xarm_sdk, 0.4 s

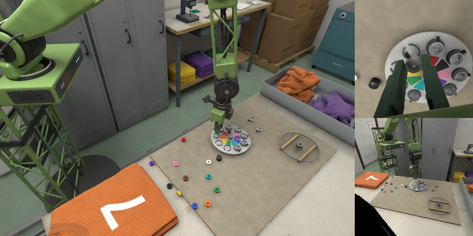R 794 -127 63, 1 0 -100, 57 82 0, 23. Base. Camera 580 -760 741, 4 73 -68, 100 -6 -1
arm.set_servo_cartesian([793.8, -126.6, 63.3, 179.8, 0.3, 145.6])
arm.set_gripper_position(189)
base.move(0.0, 0.0, 0.0)

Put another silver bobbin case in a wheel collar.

arm.set_servo_cartesian([790.0, -128.5, 55.8, 180.1, -0.2, 145.6])
arm.set_gripper_position(152)
base.move(0.0, -0.1, 0.0)
